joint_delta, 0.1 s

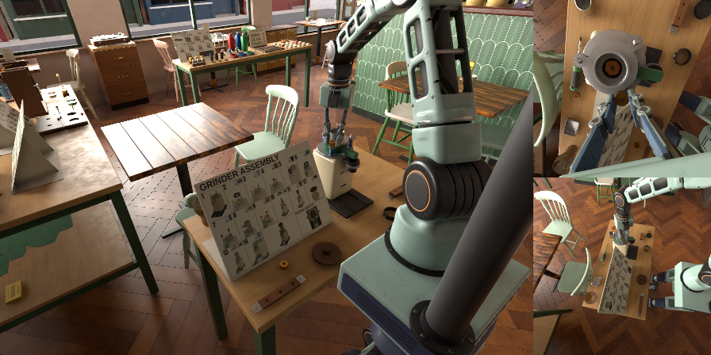R joints 28 28 4 97 -3 55 39, 485 -211 262, -1 0 -100, -88 -47 1, 24. Torso joints 422. Base. Camera -136 486 734, 68 -46 -57, -58 -82 -3

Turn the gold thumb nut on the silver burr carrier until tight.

R454500435500541500742488 B500500500
